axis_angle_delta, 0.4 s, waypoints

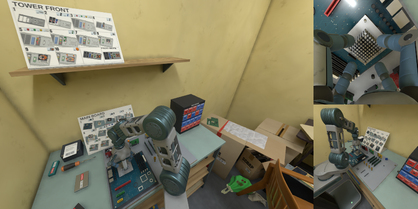R 480 100 90, 1 2 -100, 100 1 1, 59, tips 0 -39 157, 39 0 157, 0 39 157, -39 0 157. Base. Camera 19 118 739, 76 -44 -48, -50 -87 0

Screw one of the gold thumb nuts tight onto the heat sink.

position: -0.1 -0.6 1.3; rotation: -0.58 0.82 0.03 0.1; gripper: 4.0; thumb: 0.0 1.1 0.0; index: -1.1 0.0 0.0; middle: 0.0 -1.1 0.0; ring: 1.2 0.0 0.0
base: 0.0 0.0 0.0
